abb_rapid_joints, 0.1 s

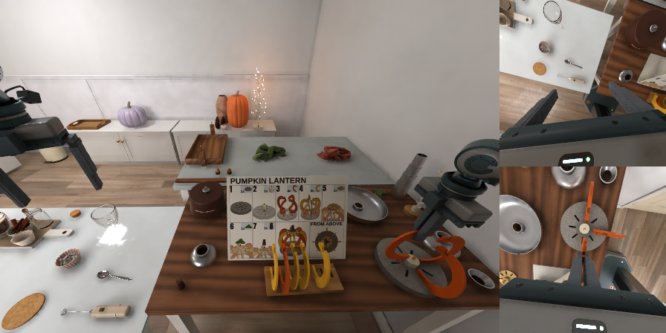R joints 121 73 -121 116 -83 85 125, 489 -453 184, 0 0 -100, -100 -9 0, 5. L joints 136 78 -108 117 111 -110 69, 419 472 352, 0 0 -100, 48 -88 0, 128. Torso joints 742. Base. Camera 142 7 636, 82 6 -56, 8 -100 0
T_ROB_R: MoveAbsJ [120.8,73.4,-121.3,115.7,-83.0,85.0,124.8], vmax, fine, tool0;
T_ROB_R: g_MoveTo 5.3;
T_ROB_L: MoveAbsJ [136.1,78.2,-107.9,116.8,110.7,-110.0,69.5], vmax, fine, tool0;
T_ROB_L: g_MoveTo 128.0;
Set_torso [742.2];
Set_base [0.0,0.0,0.0];

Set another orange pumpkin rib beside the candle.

T_ROB_R: MoveAbsJ [119.4,73.6,-121.6,116.0,-84.2,83.5,124.9], vmax, fine, tool0;
T_ROB_R: g_MoveTo 0.3;
Set_base [-0.1,0.1,0.0];
